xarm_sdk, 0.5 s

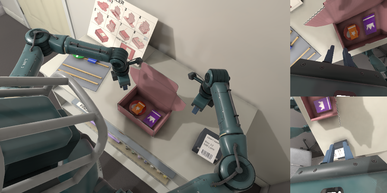R 560 -187 237, -1 0 -100, 100 1 -1, 28. L 483 148 167, 14 -2 -99, -58 -82 -7, 28. Base. Camera 65 -217 968, 46 26 -85, 62 -78 9
right.set_servo_cartesian([559.8, -187.3, 237.0, -179.4, 0.1, 90.5])
right.set_gripper_position(216)
left.set_servo_cartesian([483.3, 147.9, 167.2, -176.2, -7.0, -35.7])
left.set_gripper_position(216)
base.move(0.0, 0.0, 0.0)

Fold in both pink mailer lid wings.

right.set_servo_cartesian([559.7, -187.2, 236.8, -179.4, 0.1, 90.5])
left.set_servo_cartesian([505.4, 172.6, 195.0, -176.1, -3.6, -56.9])
